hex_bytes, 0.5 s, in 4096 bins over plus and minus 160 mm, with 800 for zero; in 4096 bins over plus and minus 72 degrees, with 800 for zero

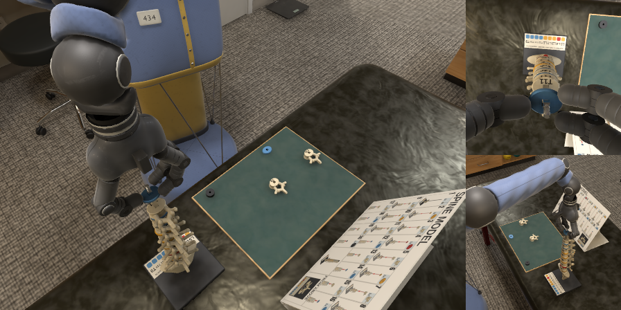R -157 476 282, 0 100 0, 73 0 68, 24, tips 0 -24 159, 15 23 160, -15 23 160. Base. Camera 1551, -2 79 61, 100 3 0

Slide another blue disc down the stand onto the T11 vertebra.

8018039A6800800800EFF800800800800800800800800800800800800
